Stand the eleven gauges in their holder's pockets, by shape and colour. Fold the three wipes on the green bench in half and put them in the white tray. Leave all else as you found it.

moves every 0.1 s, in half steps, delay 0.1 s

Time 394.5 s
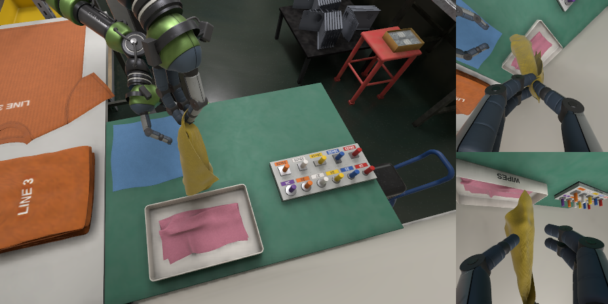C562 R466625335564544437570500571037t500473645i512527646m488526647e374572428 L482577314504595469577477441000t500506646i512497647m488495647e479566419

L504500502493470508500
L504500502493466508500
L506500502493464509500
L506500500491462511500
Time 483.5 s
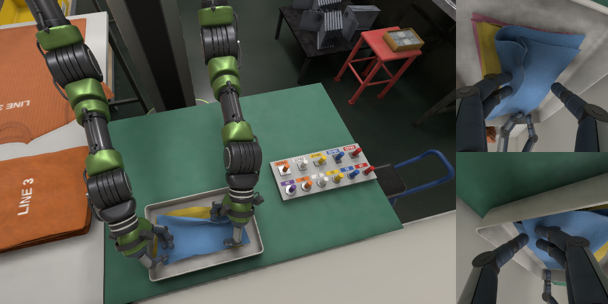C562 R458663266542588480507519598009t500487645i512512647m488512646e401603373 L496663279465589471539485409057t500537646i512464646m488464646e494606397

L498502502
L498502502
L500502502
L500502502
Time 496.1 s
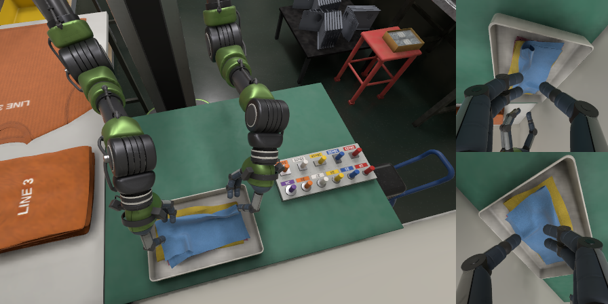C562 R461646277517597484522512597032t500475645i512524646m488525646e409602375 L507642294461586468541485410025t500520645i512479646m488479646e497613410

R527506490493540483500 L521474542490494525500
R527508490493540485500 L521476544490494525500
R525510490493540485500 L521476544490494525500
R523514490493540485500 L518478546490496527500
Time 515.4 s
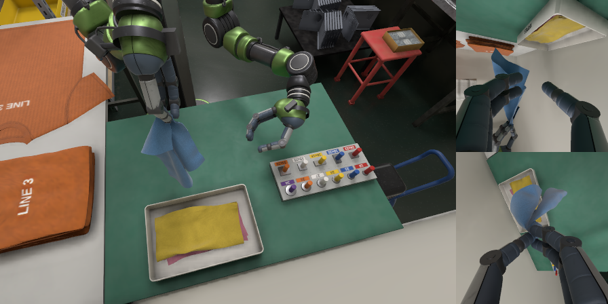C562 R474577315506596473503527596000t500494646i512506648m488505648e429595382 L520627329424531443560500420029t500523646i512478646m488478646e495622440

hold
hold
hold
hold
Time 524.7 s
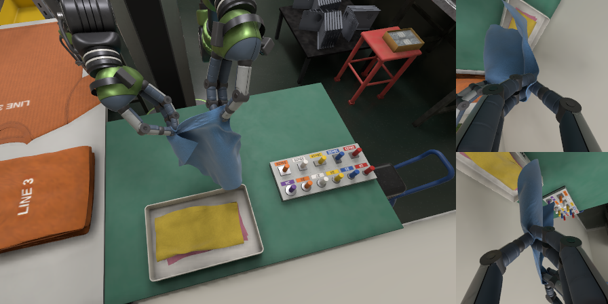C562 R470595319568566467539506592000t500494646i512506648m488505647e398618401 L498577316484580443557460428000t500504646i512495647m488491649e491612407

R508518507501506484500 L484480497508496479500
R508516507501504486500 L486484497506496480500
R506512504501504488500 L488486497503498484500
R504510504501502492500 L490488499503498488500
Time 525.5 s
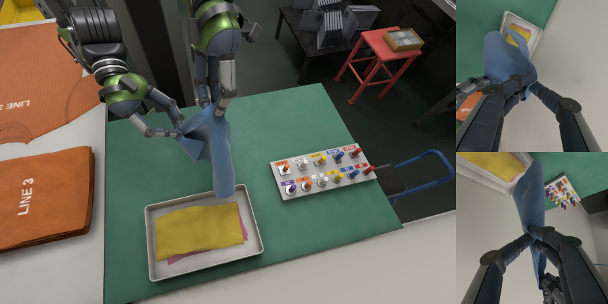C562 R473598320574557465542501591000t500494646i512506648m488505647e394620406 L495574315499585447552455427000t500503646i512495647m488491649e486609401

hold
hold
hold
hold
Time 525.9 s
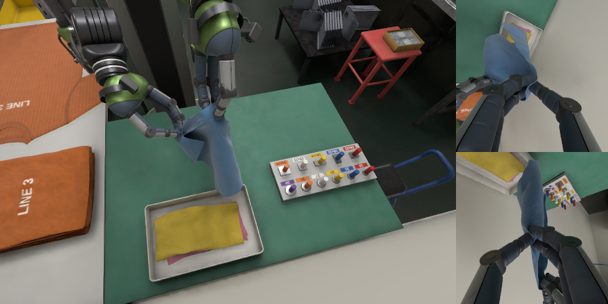C562 R473598320574557465542501591000t500494646i512506648m488505647e394620407 L495574315499585447551455427000t500503646i512495647m488491649e486609401

hold
hold
hold
hold
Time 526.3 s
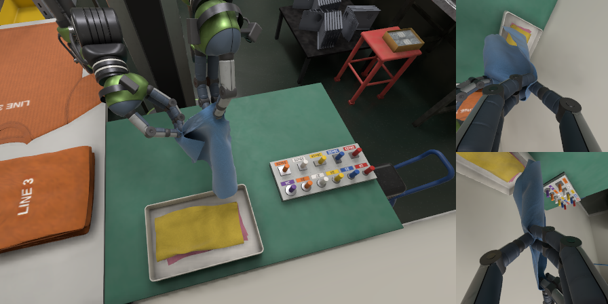C562 R473598320574557465542501591000t500494646i512506648m488505647e394620407 L495574315499585447551455427000t500503646i512495647m488491649e486609401

hold
hold
hold
hold
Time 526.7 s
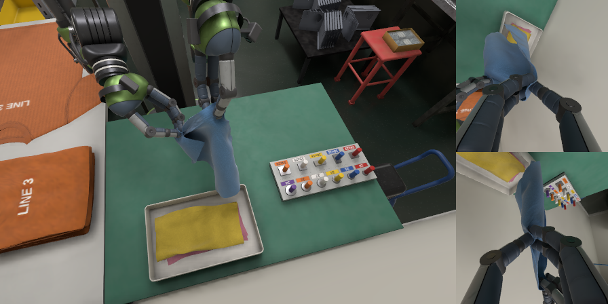C562 R473598320574557465542501591000t500494646i512506648m488505647e394620407 L495574315499585447551455427000t500503646i512495647m488491649e486609401

hold
hold
hold
hold
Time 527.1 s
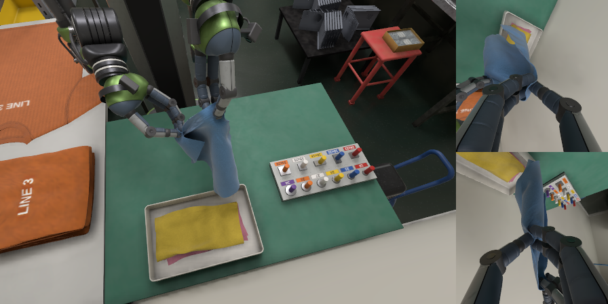C562 R473598320574557465542501591000t500494646i512506648m488505647e394620407 L495574315499585447551455427000t500503646i512495647m488491649e486609401

hold
hold
hold
hold
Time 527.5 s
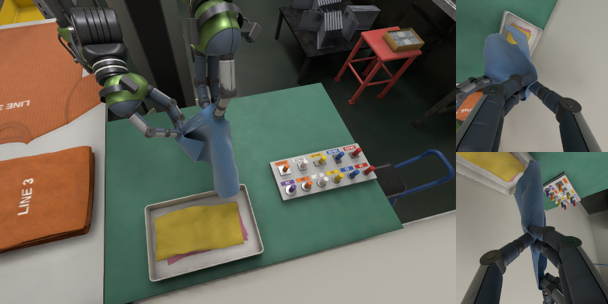C562 R473598320574557465542501591000t500494646i512506648m488505647e394620407 L495574315499585447551455427000t500503646i512495647m488491649e486609401

hold
hold
hold
hold
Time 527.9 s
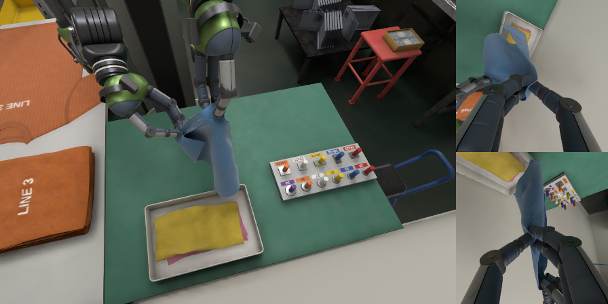C562 R473598320574557465542501591000t500494646i512506648m488505647e394620407 L495574315499585447551455427000t500503646i512495647m488491649e486609401

hold
hold
hold
hold
hold
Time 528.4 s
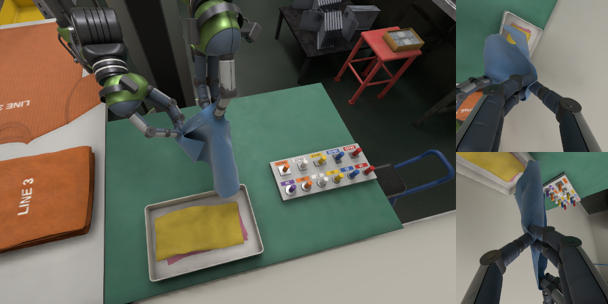C562 R473598320574557465542501591000t500494646i512506648m488505647e394620407 L495574315499585447551455427000t500503646i512495647m488491649e486609401

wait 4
R500498502500500500500
hold
hold
L498496502500500500500
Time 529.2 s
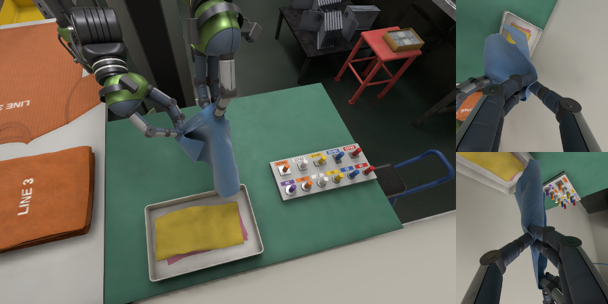C562 R473597320575556465542500591000t500494646i512506648m488505647e394620406 L495574315499585447551455427000t500503646i512495647m488491649e486609401

R498502502
Rt500516492i500486493m500487494 L500496502
Rt500507495i500494496m500495496
Rt500492499i500507498m500508499 L500496502
Rt500483500i500516499m500513499
Rt500482501i500517500m500518501
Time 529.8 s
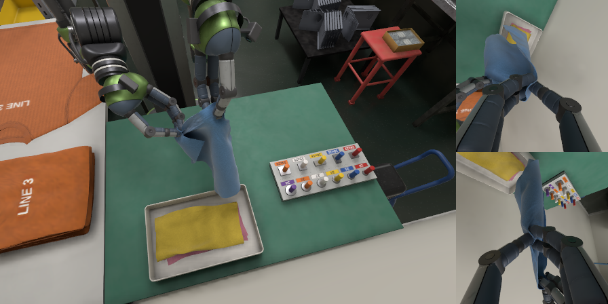C562 R473597320575556465542500591000t500491644i512509646m488507646e394620407 L495574315499585447551455427000t500503646i512495647m488491649e486609401

hold
Rt500496500i500505500m500507500
Rm500502500
Ri500499500
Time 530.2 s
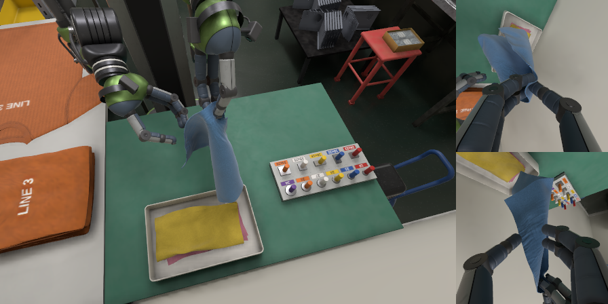C562 R473598320574557465542500591030t500476646i512523647m488522647e394620407 L495574315499585447552455427000t500503646i512495647m488492648e486609401

hold
hold
hold
hold
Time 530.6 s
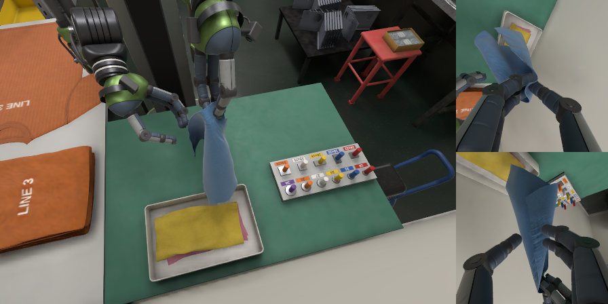C562 R473598320574557465542500591029t500476645i512522647m488523647e394620406 L495574315499585447552455427000t500503646i512495647m488492648e486609401

hold
R498498504
R491498507498500498500
R481498511498502496500
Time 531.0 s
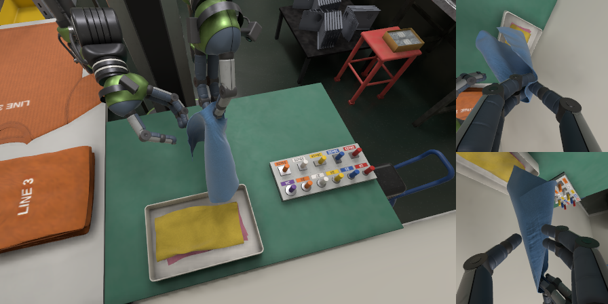C562 R472598320574557465542500591029t500476645i512522647m488523647e394620407 L495574315499585447552455427000t500503646i512495647m488492648e486609401

R466498519497504492500
R454502526495506490500
R447512534493506485500
R449526538491506483500
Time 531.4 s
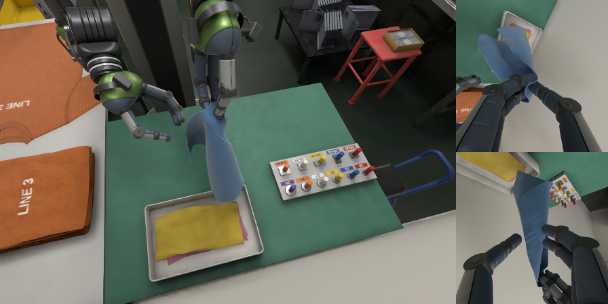C562 R469598322576554463544500590029t500476645i512522647m488523647e390621410 L495574315499585447552455427000t500503646i512495647m488492648e486609401

R455540539491506483500
R461550537491506483500
R465556535491506483500
R467558534491506483500
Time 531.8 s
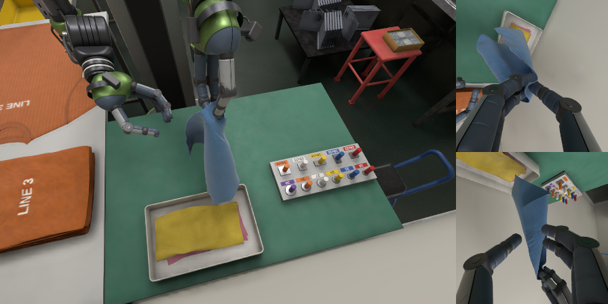C562 R461603327578546458547500588029t500476645i512522647m488523647e379623423 L495574315499585447551455427000t500503646i512495647m488492648e486609401

R469558534491506483500
R471554532491506483500
R478546528493506487500
R484534521495504490500
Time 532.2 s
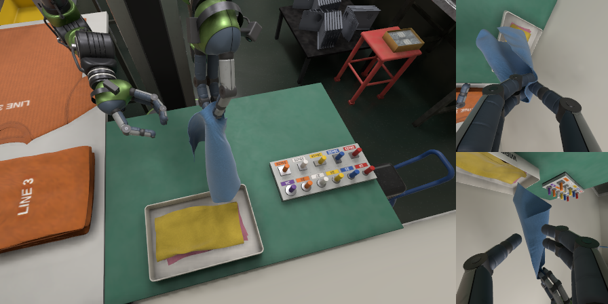C562 R456612332581536453550500587029t500476645i512522647m488523647e369622436 L495574315499585447552455427000t500503646i512495647m488492648e486609401

R491520513
hold
hold
hold
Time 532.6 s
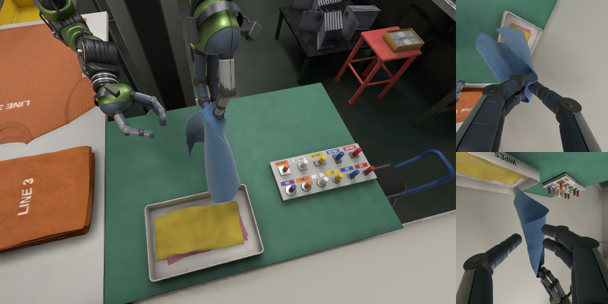C562 R454616334581532451552499586029t500476645i512522647m488523647e365621441 L495574315499585447551455427000t500503646i512495647m488492648e486609401

hold
hold
hold
hold
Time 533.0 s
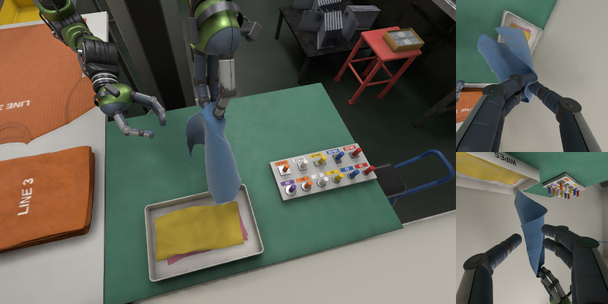C562 R454616334581532451552499586029t500476645i512522647m488523647e365621441 L495574315499585447551455427000t500503646i512495647m488492648e486609401

R502500502
hold
hold
hold
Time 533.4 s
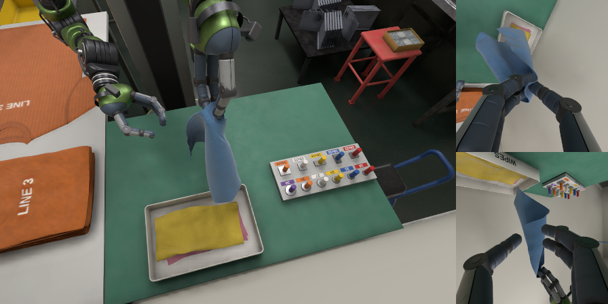C562 R454616334581532451552499586029t500476645i512522647m488523647e365621441 L495574315499585447551455427000t500503646i512495647m488492648e486609401

R500498502
hold
hold
hold
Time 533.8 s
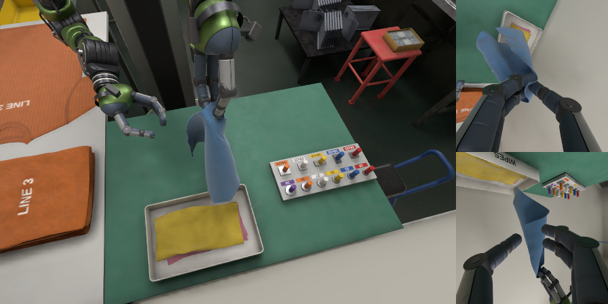C562 R455616334581532451552499586029t500476645i512522647m488523647e365621441 L495574315499585447551455427000t500503646i512495647m488492648e486609401

hold
hold
hold
hold
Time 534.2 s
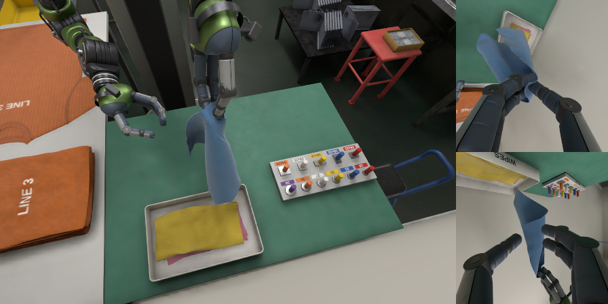C562 R454616334581532451552499586029t500476645i512522647m488523647e365621441 L495574315499585447551455427000t500503646i512495647m488492648e486609401

hold
hold
hold
hold
